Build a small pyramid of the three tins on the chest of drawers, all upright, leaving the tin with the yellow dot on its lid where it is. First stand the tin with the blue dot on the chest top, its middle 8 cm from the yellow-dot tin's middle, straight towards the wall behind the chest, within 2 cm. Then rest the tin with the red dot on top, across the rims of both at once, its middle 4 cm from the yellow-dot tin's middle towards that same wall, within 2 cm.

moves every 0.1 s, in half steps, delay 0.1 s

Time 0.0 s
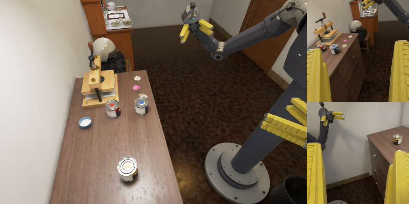C546 R553588444499507400404528503110e615644508 L592592329450509586586507550110e669659277

hold
L492504507501498497500
L479510516501496493500
L461516529499494487500
L445524537498490480500
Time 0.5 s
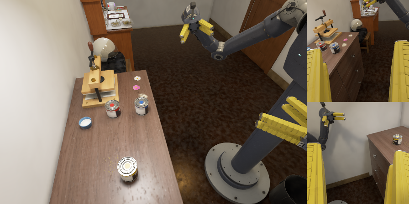C546 R553588444499507400404528503110e615644508 L589594332448511585586503551110e667659278

L432530547500486475500
L424536553499484473500e435500527
L419540556497482470500e429498533
L419542556497482470500e426494532
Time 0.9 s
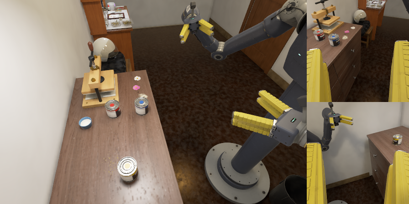C546 R553588444499507400404528503110e615644508 L574600342444521580580489559110e656659281

L421542555495482471500e428490531
L420544554493482472500e427486534
L420546554492482470500
L421546555492482470500
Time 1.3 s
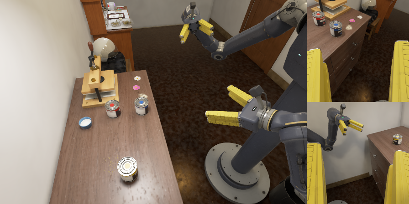C546 R553588444499507400404528503110e615644508 L557610354441536572568475569110e641657288

L421548555490480474500e428466510
L422550553488480475500e426450486
L421550551487482477500e422438479
L421550551487482480500e418430484
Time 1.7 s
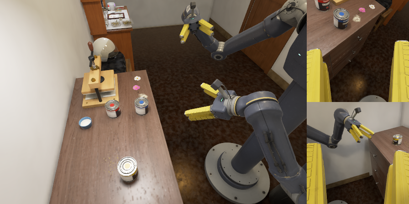C546 R553588444499507400404528503110e615644508 L540620366441553561553468579110e626650291

L422550553484482484500e412412478
L422550550482482485500e404392476
L422548548481482490500e399376487
L420548549480482493500e401372507
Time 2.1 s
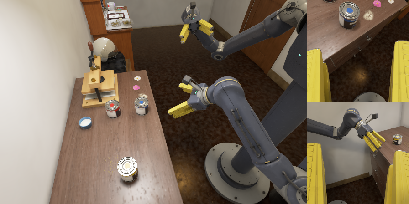C546 R553588444499507400404528503110e615644508 L524631377441566546538472588110e607632288

L420546549478482498500e403368531
L417544548476482502500e408366556
L422538545476484506500e419378572
L432530538480486509500e436396579
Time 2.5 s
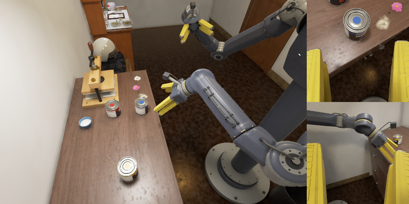C546 R553588444499507400404528503110e615644508 L506640388436572527526488596110e587605294

L447520527484488509500e456424570
L462512519489492509500e473448554
L479506512494496506500e484470534
L490502503497498502500
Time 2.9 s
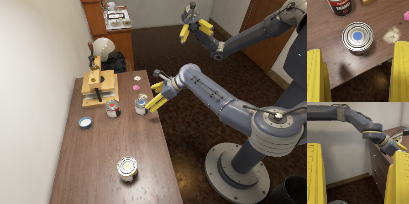C546 R553588444499507400404528503110e615644508 L496645394430570514520499598110e577588308

hold
hold
L498502501
L490512503e497496511
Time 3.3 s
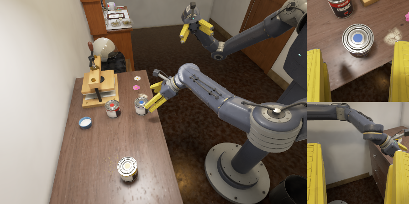C546 R553588444499507400404528503110e615644508 L496645394430570513519500598110e576587310

L481524506501500497500e494492522
L465538508e494506535
L457548510500500496500e499526544
L459546509e501532543
